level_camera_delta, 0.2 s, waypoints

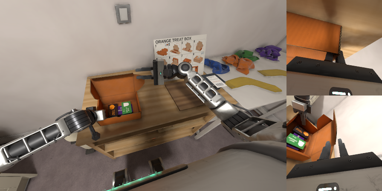R -23 289 383, -99 14 9, -10 -93 36, 25. L -245 474 261, -12 82 56, -98 0 -21, 9. Base. Head -15 50. Camera 517, 0 77 64, 100 0 0

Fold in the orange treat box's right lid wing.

R533501523510478487500 L500508499500501500491 B500500500
